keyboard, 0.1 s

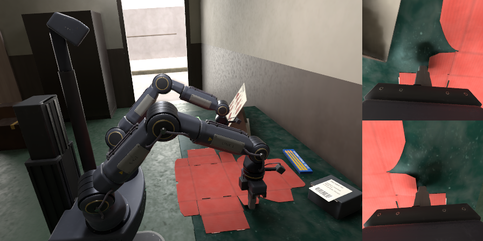R 215 587 634, 0 100 -1, 8 -1 -100, 0. L 179 587 1052, 0 100 0, 9 0 -100, 0. Base. Camera 622, -2 37 93, 100 6 0

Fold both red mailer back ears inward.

R> f5 L> f5
